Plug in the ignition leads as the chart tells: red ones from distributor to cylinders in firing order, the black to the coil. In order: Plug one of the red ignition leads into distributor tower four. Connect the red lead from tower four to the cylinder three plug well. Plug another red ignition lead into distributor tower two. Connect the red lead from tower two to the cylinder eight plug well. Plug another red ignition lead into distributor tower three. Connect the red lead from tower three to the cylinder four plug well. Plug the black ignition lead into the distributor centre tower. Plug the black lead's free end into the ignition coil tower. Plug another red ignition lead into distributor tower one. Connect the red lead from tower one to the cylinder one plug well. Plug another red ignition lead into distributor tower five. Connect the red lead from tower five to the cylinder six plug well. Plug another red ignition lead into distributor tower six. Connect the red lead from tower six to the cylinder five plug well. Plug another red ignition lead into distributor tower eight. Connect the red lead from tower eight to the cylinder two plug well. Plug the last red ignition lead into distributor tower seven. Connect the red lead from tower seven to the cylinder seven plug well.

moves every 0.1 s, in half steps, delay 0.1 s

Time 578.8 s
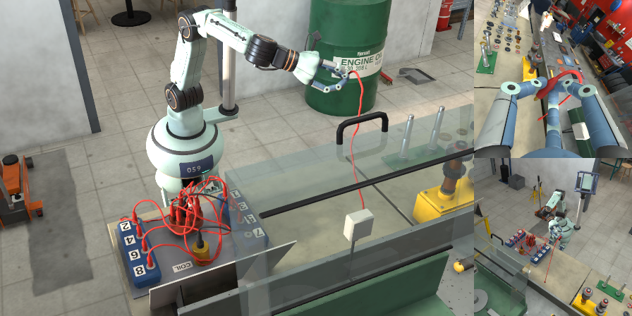C537 R573667560594534496496500400008t500481646i507506644m493505643e463653633

Rt501531480
Rt501531480m502482493
Rt501531480i489478486
Rt501531480
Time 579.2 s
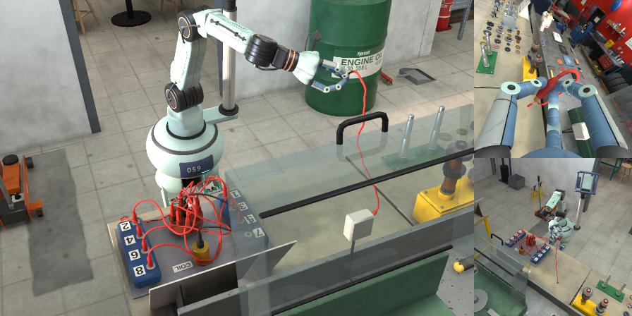C537 R573667560594534496496500400008t500481646i507506644m493504643e463653633

Rt501531480
Rt501531480
Rt501531480
Rt501531480
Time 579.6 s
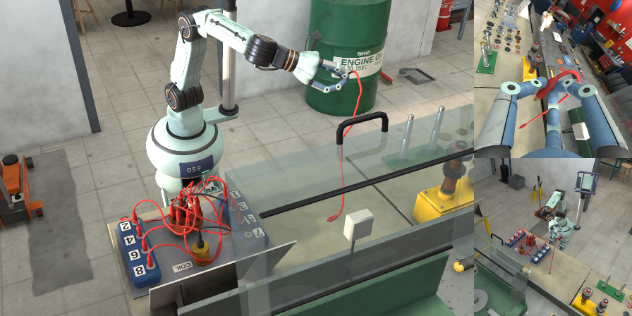C537 R573667560594534496496500400008t500481646i507506644m493504643e463653633

Rt501531480
Rt501531480
Rt501531480
Rt501531480
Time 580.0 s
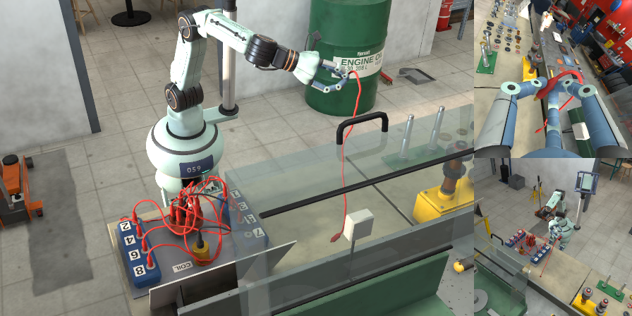C537 R573667560594534496496500400008t500481646i507506644m493504643e463653633

Rt501531480
Rt501531480
Rt501531480
Rt501531480
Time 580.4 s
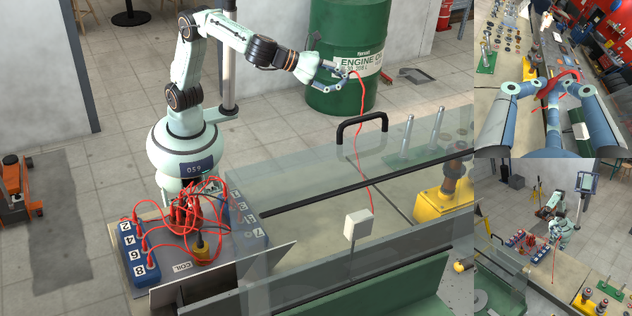C537 R573667560594534496496500400008t500481646i507506644m493504643e463653633

Rt501531480
Rt501531480
Rt501531480
Rt501531480
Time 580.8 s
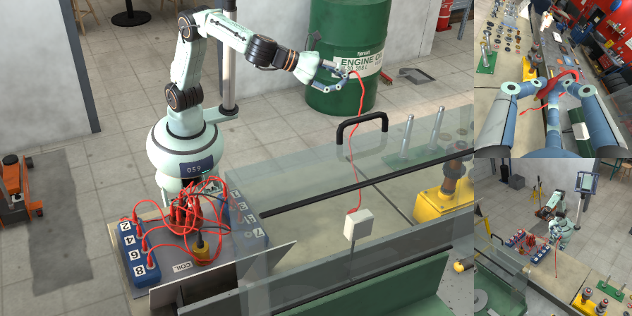C537 R573667560594534496496500400008t500481646i507506644m493504643e463653633

Rt501531480
Rt501531480
Rt501531480
Rt501531480
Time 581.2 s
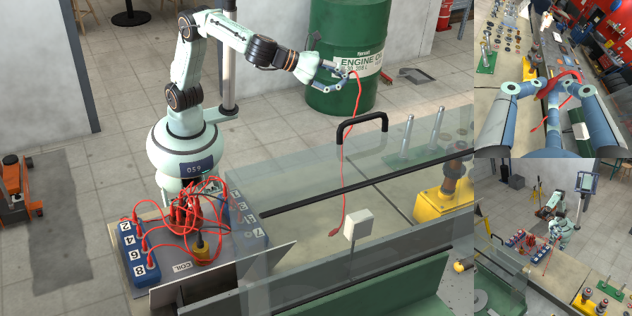C537 R573667560594534496496500400008t500481646i507506644m493504643e463653633

hold
hold
hold
hold
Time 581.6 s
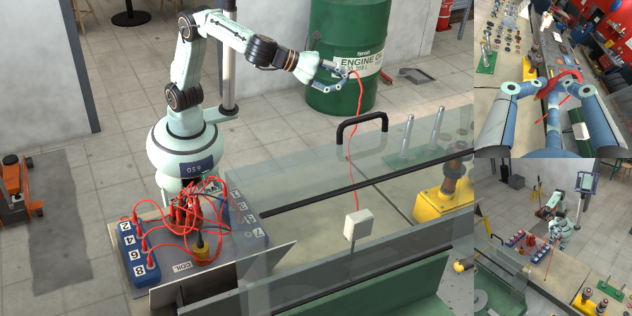C537 R573667560594534496496500400008t500481646i507506644m493504643e463653633

hold
hold
hold
hold
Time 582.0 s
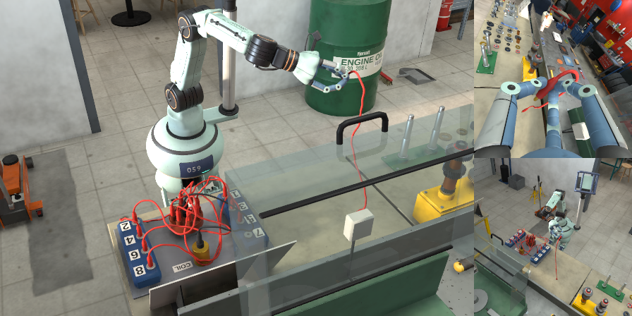C537 R573667560594534496496500400008t500481646i507506644m493504643e463653633

hold
hold
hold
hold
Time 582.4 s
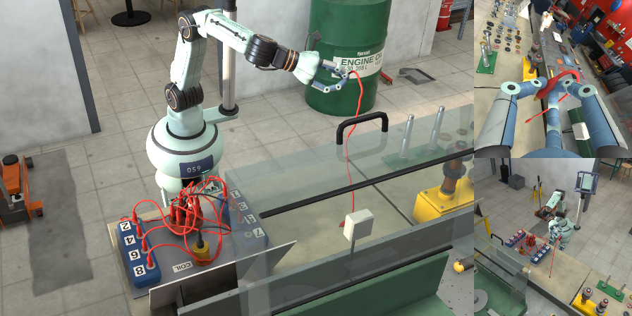C537 R573667560594534496496500400008t500481646i507506644m493504643e463653633

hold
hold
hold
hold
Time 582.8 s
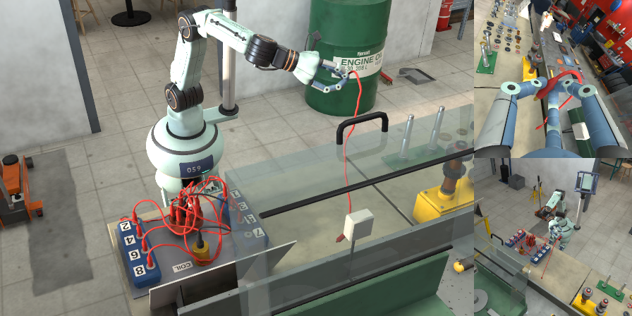C537 R573667560594534496496500400008t500481646i507506644m493504643e463653633

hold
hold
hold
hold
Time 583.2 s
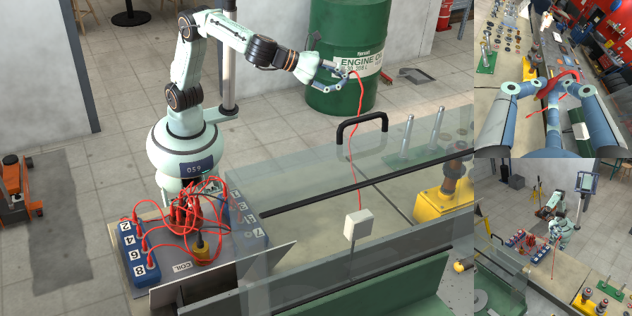C537 R573667560594534496496500400008t500481646i507506644m493504643e463653633

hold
R481500519500494500500
R460500538500488500500
R450498546500486500500
